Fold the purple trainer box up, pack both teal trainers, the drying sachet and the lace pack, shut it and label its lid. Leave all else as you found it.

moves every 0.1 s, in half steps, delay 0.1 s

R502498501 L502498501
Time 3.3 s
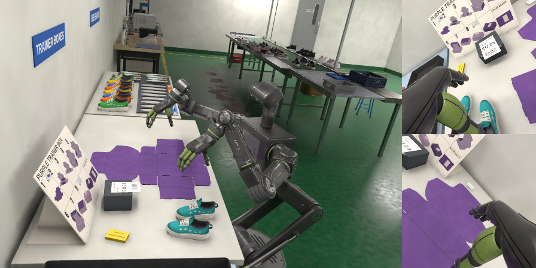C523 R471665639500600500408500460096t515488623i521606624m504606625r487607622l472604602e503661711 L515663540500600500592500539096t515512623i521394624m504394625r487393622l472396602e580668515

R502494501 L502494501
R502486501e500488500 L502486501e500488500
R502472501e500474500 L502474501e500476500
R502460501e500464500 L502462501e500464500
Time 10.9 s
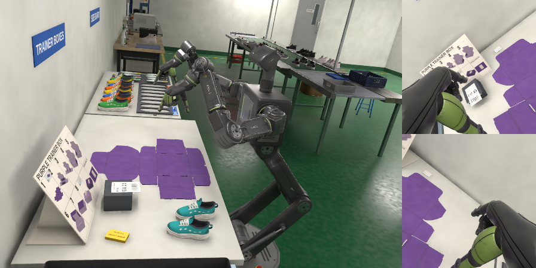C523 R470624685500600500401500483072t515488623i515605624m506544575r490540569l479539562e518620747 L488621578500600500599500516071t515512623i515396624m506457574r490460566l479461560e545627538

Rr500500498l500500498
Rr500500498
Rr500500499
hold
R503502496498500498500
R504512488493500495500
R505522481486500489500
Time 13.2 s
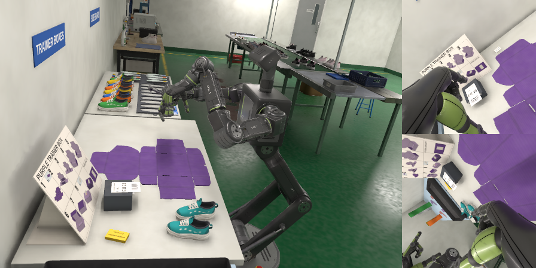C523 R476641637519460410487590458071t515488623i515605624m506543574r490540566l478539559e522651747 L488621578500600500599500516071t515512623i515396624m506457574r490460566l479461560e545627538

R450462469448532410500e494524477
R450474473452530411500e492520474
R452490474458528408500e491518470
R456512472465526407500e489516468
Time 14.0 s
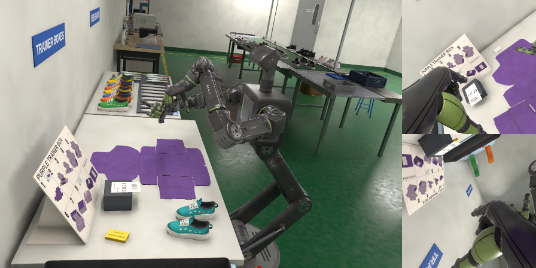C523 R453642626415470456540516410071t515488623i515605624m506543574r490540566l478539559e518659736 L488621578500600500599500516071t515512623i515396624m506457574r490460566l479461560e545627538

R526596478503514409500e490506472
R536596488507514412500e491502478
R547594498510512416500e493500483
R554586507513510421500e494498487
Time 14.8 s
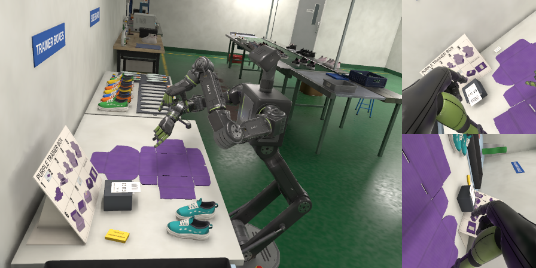C523 R470684625440578479517487402071t515488623i515605624m506543574r490540566l478539559e516661728 L488621578500600500599500516071t515512623i515396624m506457574r490460566l479461560e545627538

R550526531514508450500e498496500
R546518530512506453500e498498498
R542510527511504459500
R537506524510502467500
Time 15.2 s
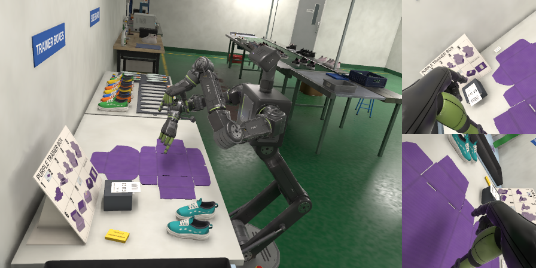C523 R481691630470595490509492401071t515488623i515605624m506543574r490540566l478539559e516660729 L488621578500600500599500516071t515512623i515396624m506457574r490460566l479461560e545627538

R531502521509502473500
R524498516508502479500
R518496513505500485500
R513498508502500490500
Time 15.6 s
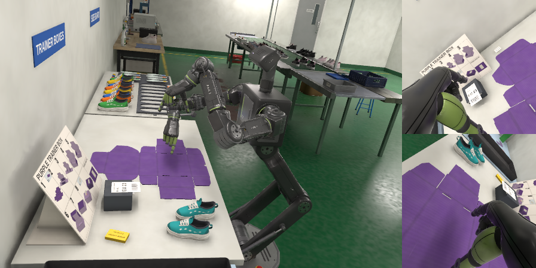C523 R489693636494600496505497400071t515488623i515605624m506543574r490540566l478539559e515660730 L488621578500600500599500516071t515512623i515396624m506457574r490460566l479461560e545627538

hold
hold
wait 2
R502496502
R504496503
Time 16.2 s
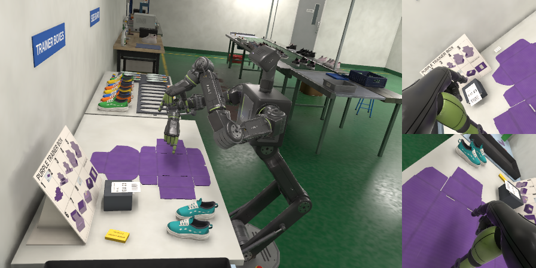C523 R491693637500600498505498400071t515488623i515605624m506543574r490540566l478539559e516660730 L488621578500600500599500516071t515512623i515396624m506457574r490460566l479461560e545627538

hold
hold
hold
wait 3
L521530508502516502500t500497501i500501500e531512471
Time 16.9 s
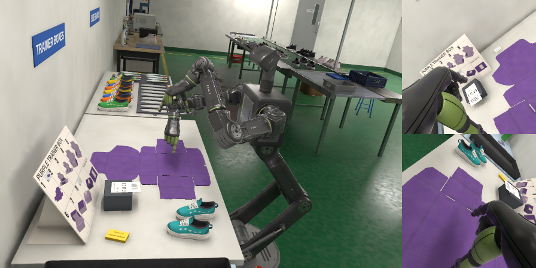C523 R491693637500600498505498400071t515488623i515605624m506543574r490540566l478539559e516660730 L488621578500600500599500516071t515512623i515396624m506457574r490460566l479461560e545627538

L538562514501532504500t500493502i500507502m500500499r500500499l500500499e569518440
L547574512503536507500t500496501i500503501m500499500r499500500l500499500e585518437
L548574514505536505500t500494501i500502500r500500501e582532447
L548576516505538505500t500496500r500500501
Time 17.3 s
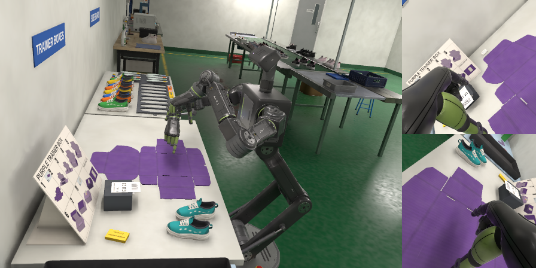C523 R491693637500600498505498400071t515488623i515605624m506543574r490540566l478539559e516660730 L495634580496600502600504495062t515507625i515402626m506456574r490460566l479461560e557630529

L544576515503538505500t500496500i500502499
L544574515503538505500t500497499i500503499
L546574516505538507500t500496500i500503500m500501500
L546572516505536507500t500496500i500505500
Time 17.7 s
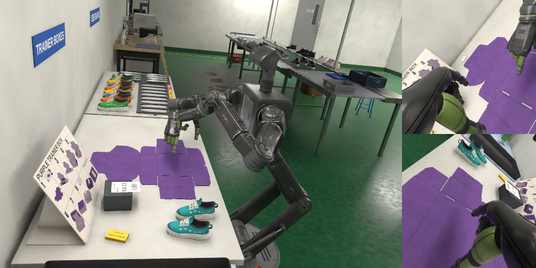C523 R491693637500600498505498400071t515488623i515605624m506543574r490540566l478539559e516660730 L505651583493600505594508467055t515501624i515406625m506456574r490460566l479460560e573638521

L546572516503536505500t500493501i500508501m500500499r500500499l500500499
L544574515503538505500t501479500i501522500m500500497r500500497l500500498
L544574515503538505500t500498498i500503493m500500501r500500499l500501500
L542572515505536505500t499501493i499497491m500500501r500500501
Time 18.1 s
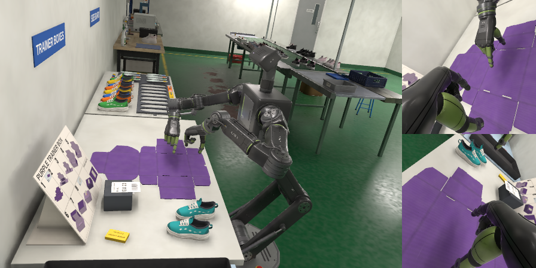C523 R491693637500600498505498400071t515488623i515605624m506543574r490540566l478539559e516660730 L513666586491599509583512445039t516491625i516417626m506456573r490460565l478460559e590640517

L542572515505536507500t499502489i499493492
L544572515503536507500t499500493i499501492
L544572515503536507500t500497491i500504493
L542574515503536505500t501495492i501504493
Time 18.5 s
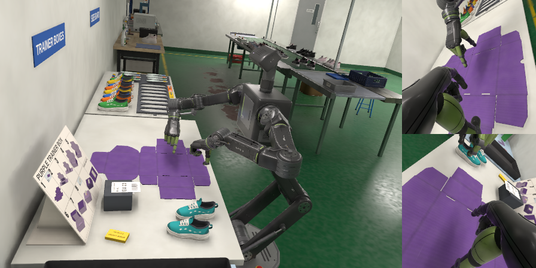C523 R491693637500600498505498400071t515488623i515605624m506543574r490540566l478539559e516660730 L522682589490598514564517425037t515489615i515417615m506456574r490460566l478461560e600639516

L540568513503534505500t501494494i501504497
L525540508501522504500t500491498i501508499m500500499r500500498l501499499
L510512504t500500499i500501500m500500501r500499500l501500500
L501500504500502500500t500493498i501506497m500500499r500500499l500500499
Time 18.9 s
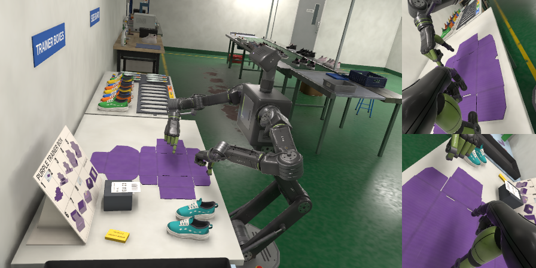C523 R491693637500600498505498400071t515488623i515605624m506543574r490540566l478539559e516660730 L529696591490598519545521413027t516482608i516424609m506456574r490460566l479461559e602640516

L502498502t500502498i500498498m500500501r500500501l500500501
Lt500502499
hold
hold
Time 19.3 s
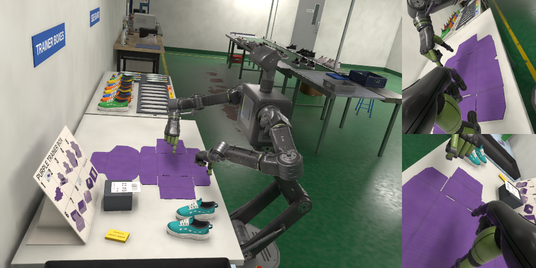C523 R491693637500600498505498400071t515488623i515605624m506543574r490540566l478539559e516660730 L529696591490598519544521413027t516482606i516424607m506456575r490460566l479461560e602641516

hold
L501496504
hold
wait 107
R502520502 L500538502
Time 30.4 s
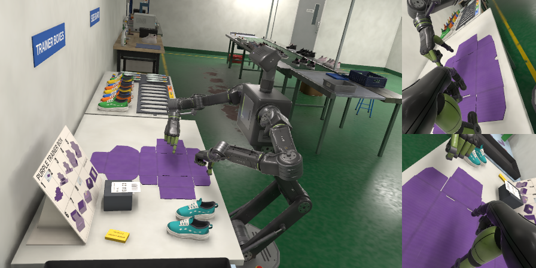C523 R491693637500600498505498400071t515488623i515605624m506543574r490540566l478539559e516660730 L529696592491598519544521413028t516483606i516424607m506456575r490460566l479461560e602641516

R500544502500500498500 L498576502
R500556502 L498582500
R498554502 L500564500
R500554502 L502534502
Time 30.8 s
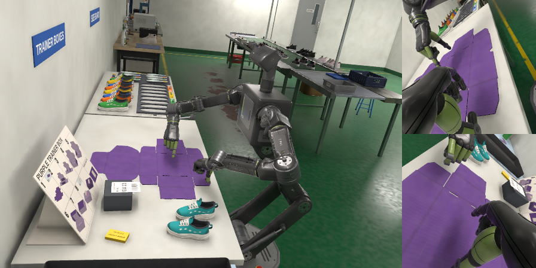C523 R491701637501600498505498400071t515488623i515605624m506543574r490540566l478539559e517663730 L529709591491598519545521413028t516483606i516424607m506456575r490460566l479461560e600647517

R502548502 L504508503
R502530502
hold
R502498502502500500500
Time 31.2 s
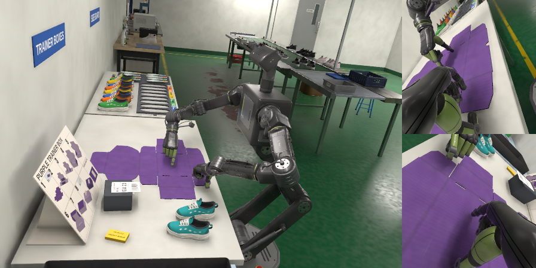C523 R491711637501600498505498400071t515488623i515605624m506543574r490540566l478539559e519668729 L529713591491598519544521413028t516483606i516424607m506456575r490460566l479461560e600649518

hold
hold
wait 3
R500500502
R500504502
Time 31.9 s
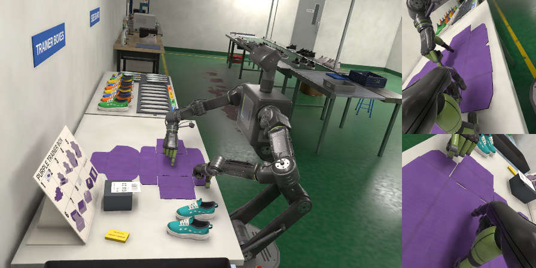C523 R491711637501600499505499400071t515488623i515605624m506543574r490540566l478539559e519667729 L529713591491598519544521413028t516483606i516424607m506456575r490460566l479461560e600649518

R502510500
R502512500
R502512502
R502514502
